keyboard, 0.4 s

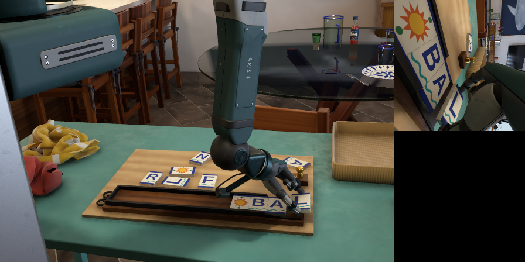R 190 541 850, 63 75 -19, 30 0 96, 44, tips 15 6 124, 15 87 125, 6 44 67. Base. Camera 590, -3 39 92, 100 7 0

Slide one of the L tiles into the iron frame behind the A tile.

> a22 f9 w4 i1 j3 x15 thumb 0 1 0 middle 0 0 -1
